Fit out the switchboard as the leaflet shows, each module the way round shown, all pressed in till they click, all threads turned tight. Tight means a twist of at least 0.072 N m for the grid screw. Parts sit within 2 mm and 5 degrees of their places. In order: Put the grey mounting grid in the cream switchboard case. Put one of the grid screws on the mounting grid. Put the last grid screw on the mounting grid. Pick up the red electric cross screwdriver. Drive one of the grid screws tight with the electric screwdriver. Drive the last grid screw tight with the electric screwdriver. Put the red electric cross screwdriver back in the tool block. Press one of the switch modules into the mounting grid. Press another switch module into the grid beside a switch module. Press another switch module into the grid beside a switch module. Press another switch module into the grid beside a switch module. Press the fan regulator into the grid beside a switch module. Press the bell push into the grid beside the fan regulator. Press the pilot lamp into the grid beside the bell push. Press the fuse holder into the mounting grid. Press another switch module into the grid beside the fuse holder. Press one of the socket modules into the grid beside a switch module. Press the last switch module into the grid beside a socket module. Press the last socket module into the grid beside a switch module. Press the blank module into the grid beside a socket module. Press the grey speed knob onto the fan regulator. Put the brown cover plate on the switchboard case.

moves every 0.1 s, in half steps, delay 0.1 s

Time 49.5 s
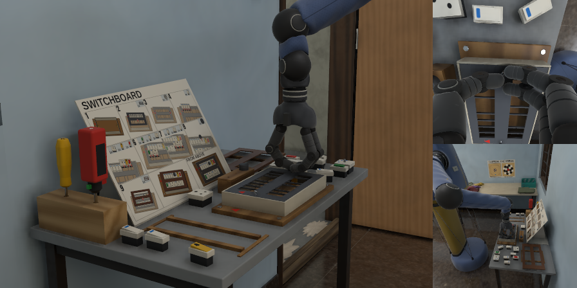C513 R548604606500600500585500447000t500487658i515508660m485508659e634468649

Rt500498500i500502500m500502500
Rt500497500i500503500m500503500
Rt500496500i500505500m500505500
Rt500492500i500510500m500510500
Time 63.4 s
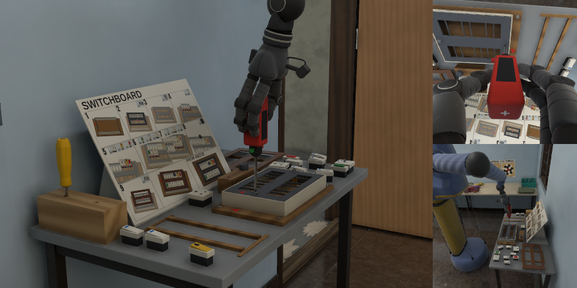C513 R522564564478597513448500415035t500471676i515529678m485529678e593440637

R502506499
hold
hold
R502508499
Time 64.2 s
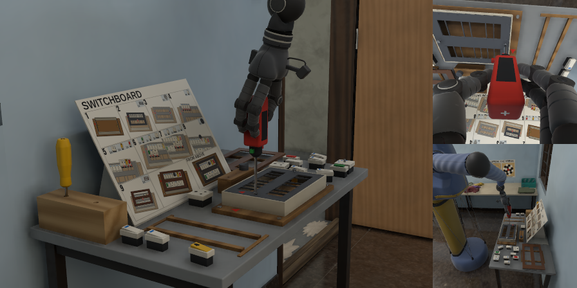C513 R522565564477597513448500415035t500471676i515529678m485529678e593440637

hold
hold
hold
R502508499
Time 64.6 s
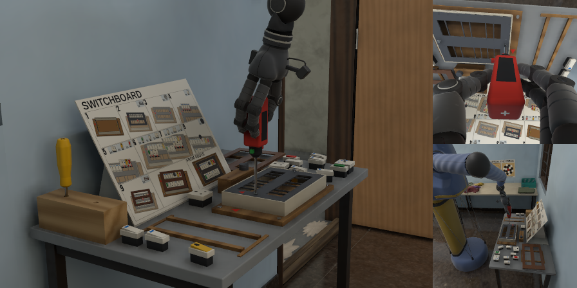C513 R522565564478597513448500415035t500471676i515529678m485529678e593440637

hold
hold
hold
hold
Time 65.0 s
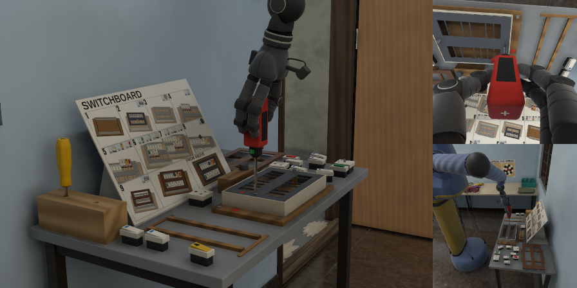C513 R522565564477597513448500415035t500471676i515529678m485529678e593440637

hold
R500504498
Rt500528489m500475491
hold
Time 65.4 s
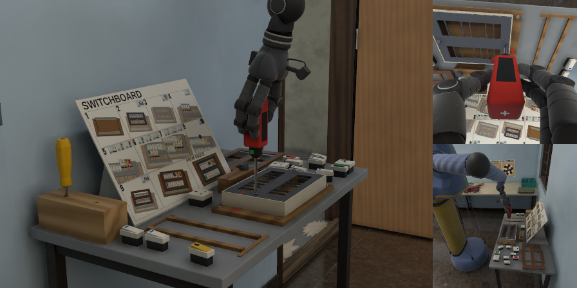C513 R522565564478597513448500415035t500471676i515529678m485529678e593440637

hold
hold
hold
hold
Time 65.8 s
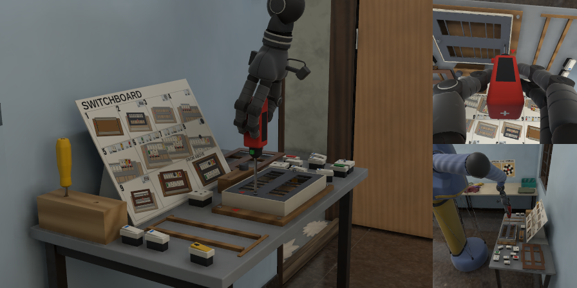C513 R522565564478597513449500414035t500471676i515528678m485529678e593440637

hold
hold
R502482499e506488501
R505462503e509472504
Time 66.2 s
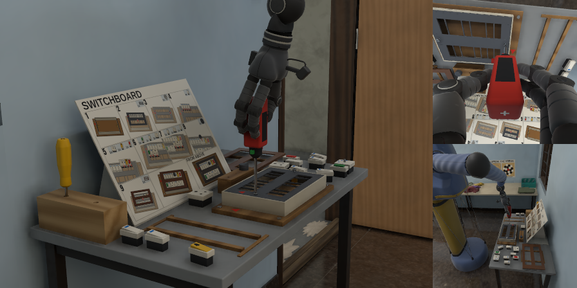C513 R522565564477597513450500414035t500471676i515528678m485529678e593440637

R511450515t500530487m500476492
R522442530
R539456552
R547494571e594500539
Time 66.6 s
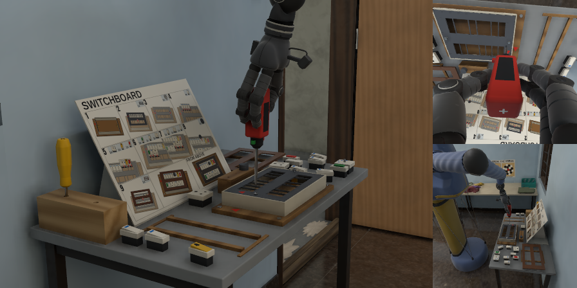C513 R524558568477597513448500414036t500471676i515529679m485529678e598435639

R548506581
R550504586
R552502584e618508532
R554500583e615506527
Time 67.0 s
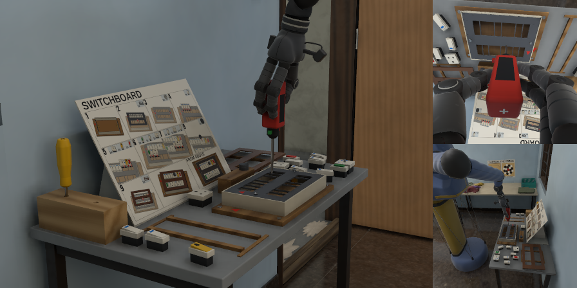C513 R535558585478597513448500415036t500471676i515529679m485529678e621436648

R553498578e616510521
R548500573502502500500e603508514
R538502556e578512508
R522496538e552504504
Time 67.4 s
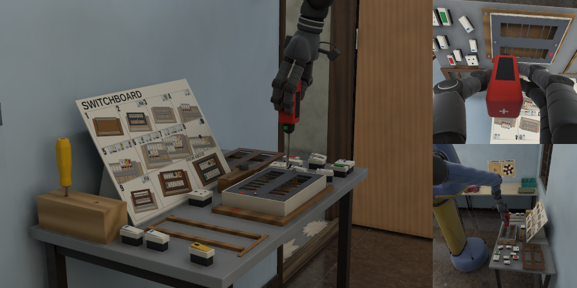C513 R545559601478597513448500415036t500471676i515529679m485529678e644437652

R512498517
hold
hold
hold
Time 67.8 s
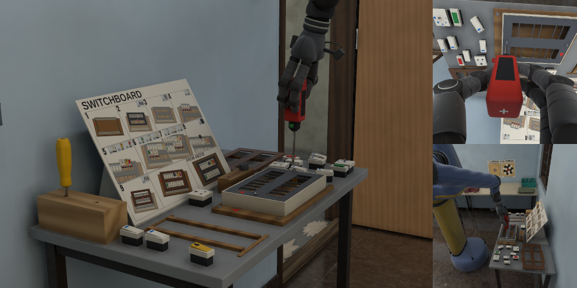C513 R549560609478597514447500415036t500471676i515529679m485529678e651437653

R503504495500500498500
R503510495
R501512494
R501510496
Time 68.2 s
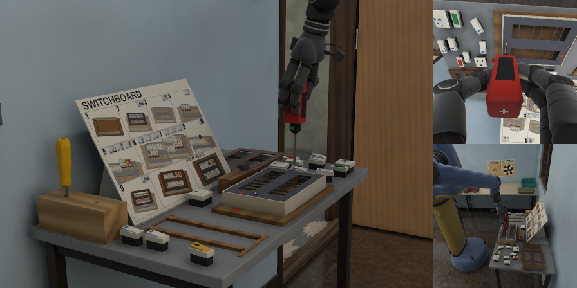C513 R550562608479597514447501415036t500471676i515529679m485529678e650438653

R501508496
R503506497
R503508497
Rt500528489i500475491
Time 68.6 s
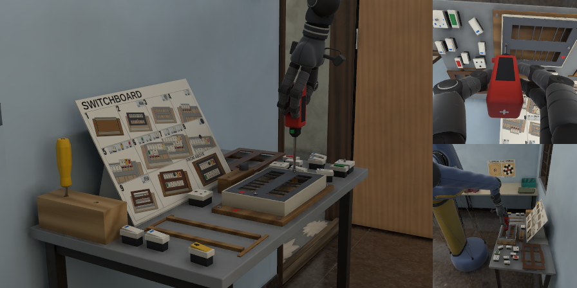C513 R549563608479597514447501415035t500471676i515529679m485529678e649439653

hold
hold
hold
hold
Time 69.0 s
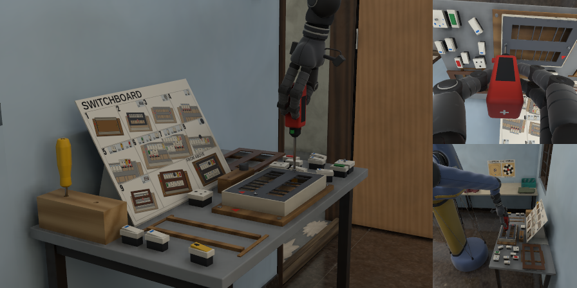C513 R549564608479597514447501415035t500471676i515529678m485529678e649439653

hold
hold
R502508499
hold
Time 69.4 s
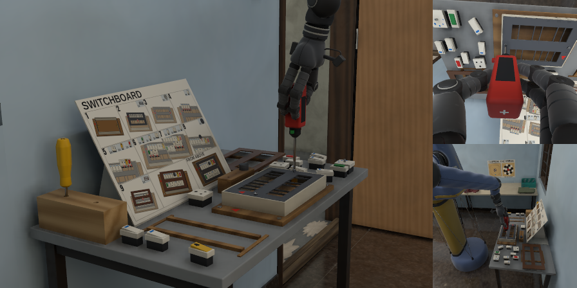C513 R549564608479597514447501415035t500471676i515529678m485529678e649439653

hold
hold
hold
hold
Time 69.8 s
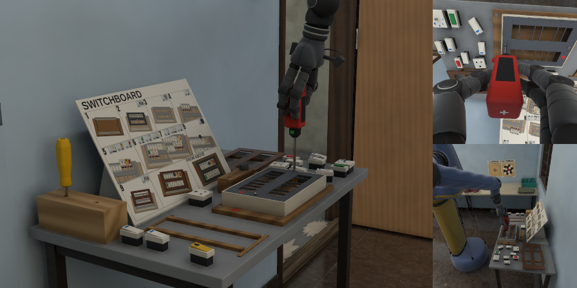C513 R549564608479597514447501415035t500471676i515529678m485529678e649439653

hold
hold
R503508497
hold
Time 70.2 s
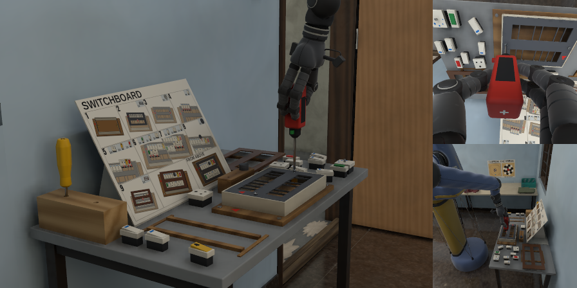C513 R549564608479597514447501415035t500471676i515529678m485529678e649439653

hold
hold
hold
hold
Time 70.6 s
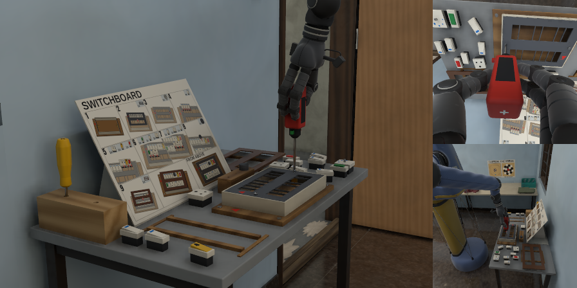C513 R549564608479597514447501415035t500471676i515529678m485529678e649439653

hold
hold
hold
hold
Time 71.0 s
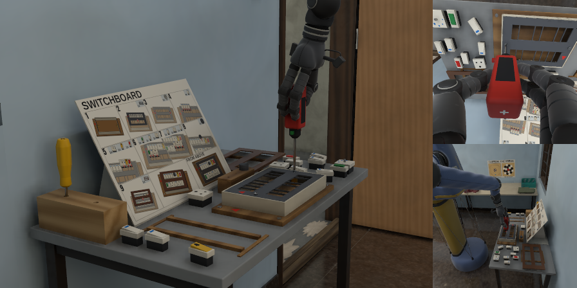C513 R549564608479597514447501415035t500471676i515529678m485529678e649440653

R503508497
hold
hold
hold
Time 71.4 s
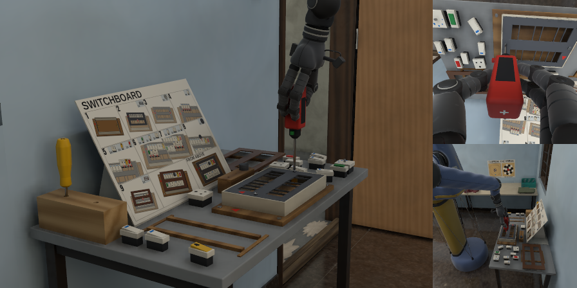C513 R549565608479597514447501415035t500471676i515529678m485529678e649440653

hold
hold
hold
hold
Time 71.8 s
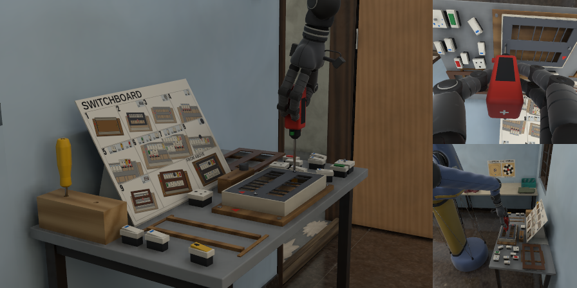C513 R549565608479597514447501415035t500471676i515529678m485529678e649440653

hold
hold
hold
hold
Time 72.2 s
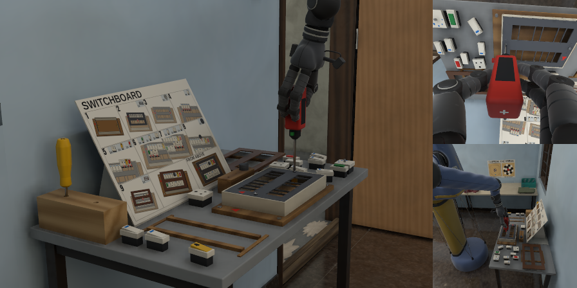C513 R549565608479597514447501415035t500471676i515529678m485529678e649440653

hold
R502506499
hold
hold
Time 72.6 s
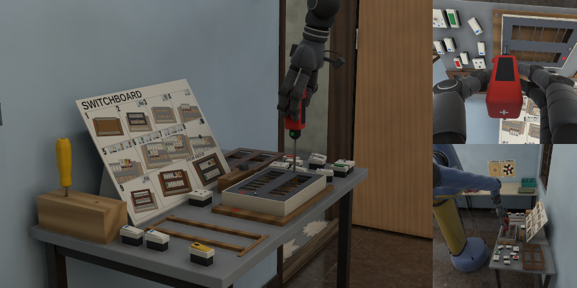C513 R549565608479597514448501415035t500471676i515528678m485530678e649440653

hold
Rm500475491
hold
R503498497
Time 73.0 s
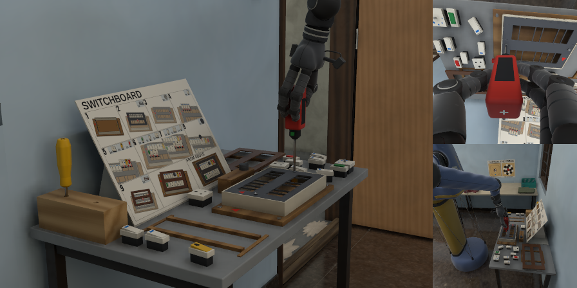C513 R549565608478597514449501414035t500471676i515528678m485530678e649440653

R501476496
R494456492
R474444479t500530487m500476492e472474497
R451440464e444466493
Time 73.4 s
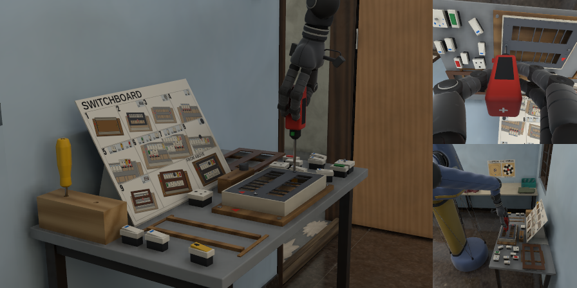C513 R549564608480597513449501414036t500470677i515527678m485529678e649439653

R430470446
R413492442
R404496438
R408498439e388498471
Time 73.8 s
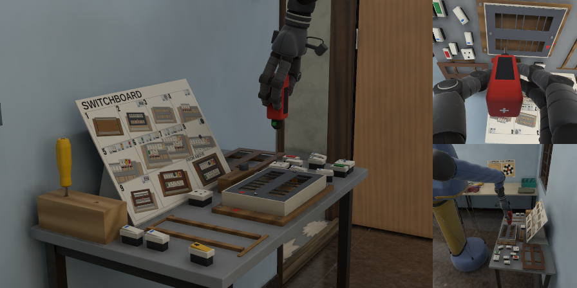C513 R535556598479597514447501415036t500471676i515528678m485529678e630434650

R410492438e391494466
R410492436500500502500e394498460
R410494436e401502458
R408492437
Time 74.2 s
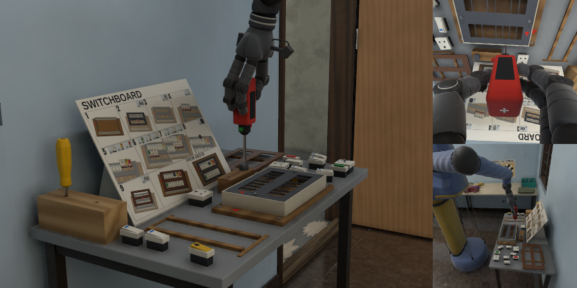C513 R517557587479597514447501415035t500471676i515528678m485529678e604433642

R408492437
R410494438
R408494437e413508444
R408494437500502502500e415504441
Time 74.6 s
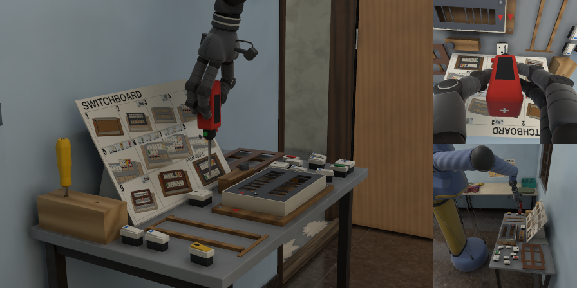C513 R496556574479597514447501415035t500471676i515528678m485529678e583434631

R410492438e418506437
R410494438e425506437
R410494438e425512433
R410492438e428508430
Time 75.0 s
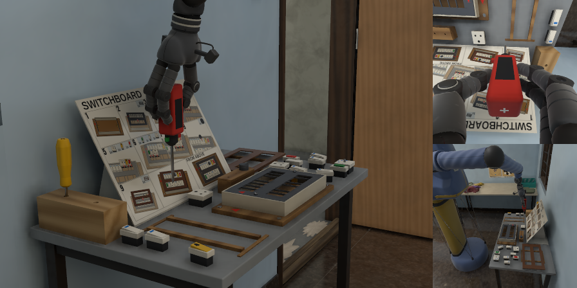C513 R473556559479597514446500416035t500471676i515528678m485529678e564435616

R410494438
R410492438
R413492440
R422494447
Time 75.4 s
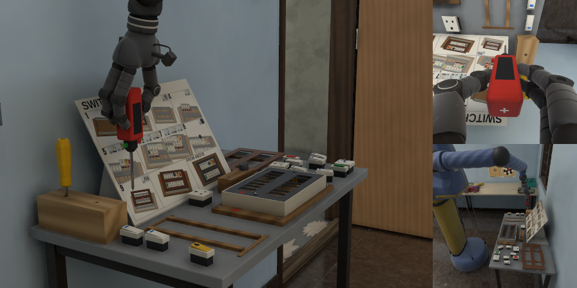C513 R453556546479597514446501416035t500471676i515528678m485529678e548436599

R440496457e457508438
R461494472e473502459
R482494488
R499496498
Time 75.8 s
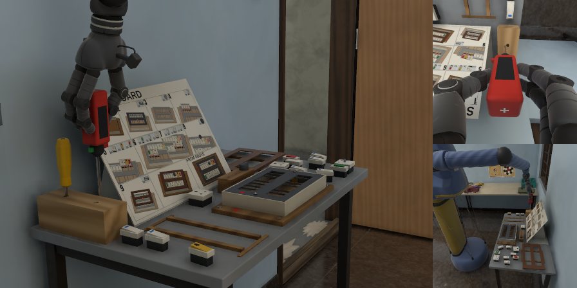C513 R439555537479597514446501416035t500471676i515528678m485529678e539437586

hold
hold
R497506495498502500500
R495516497
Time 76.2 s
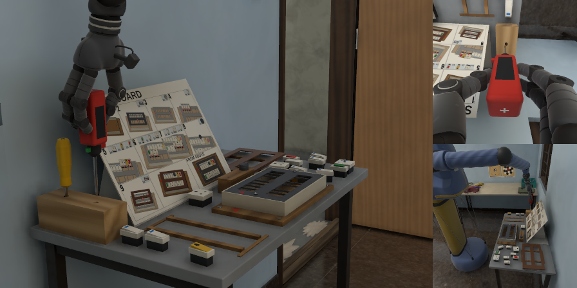C513 R439555537478597514446500416035t500471676i515528678m485529678e539437586

R497520497
R500522498
R503532497500502500500
R503542497
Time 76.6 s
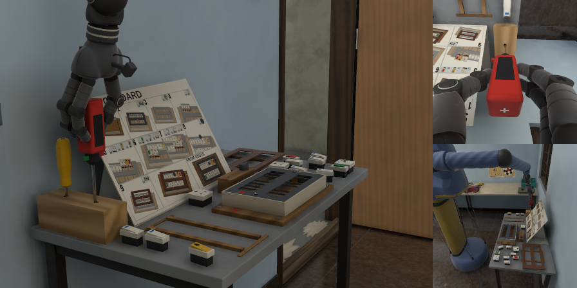C513 R438560537479597513445500416035t500471676i515528678m485529678e538441585

R503556497
R502574499
R498542500e493528488
R502518499e496514493
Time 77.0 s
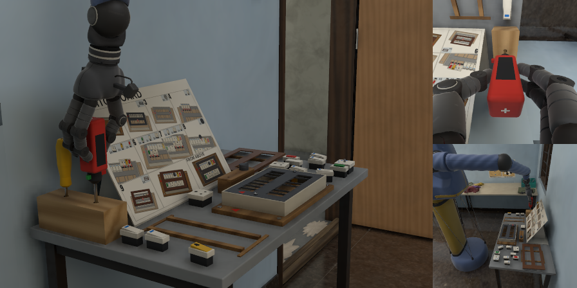C513 R438569536479597513445500417036t500471676i515528678m485530678e538449583

R505502497e496508493
R505496497
hold
hold
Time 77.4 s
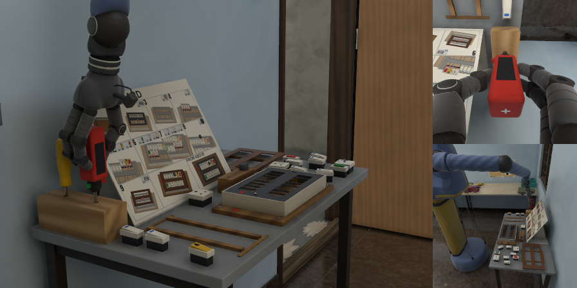C513 R438574536479597513445499417036t500471676i515528678m485530678e537449583

hold
hold
R502498499t500515496i500487497m500488497
Rt500500501i500499500m500499500
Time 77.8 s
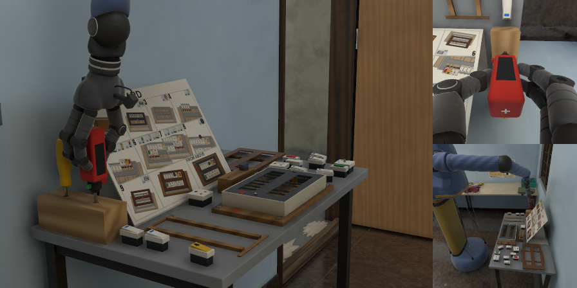C513 R438574536479597513445499417036t500471676i515528678m485530678e538450583

Rt500499500i500501500m500501500
Rt500498500i500503500m500503500
Rt500497499i500504500m500504500
Rt500494500i500507500m500506500
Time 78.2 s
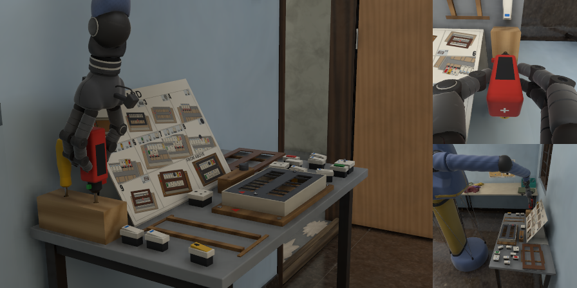C513 R438574537479597513445499417040t500468676i515530679m485532678e538450583

Rt500494500
Rm500503500
hold
hold
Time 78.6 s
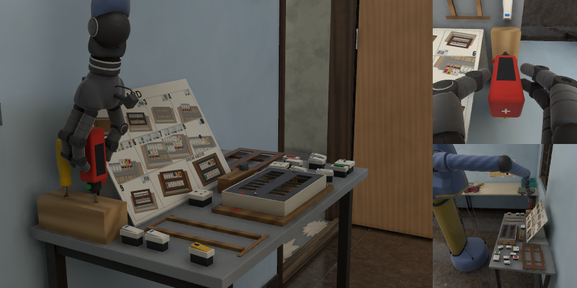C513 R438574537479597513445500417051t500463676i515536679m485537678e537450583

R503484495
R508462492
R513436489
R518414486e505452512
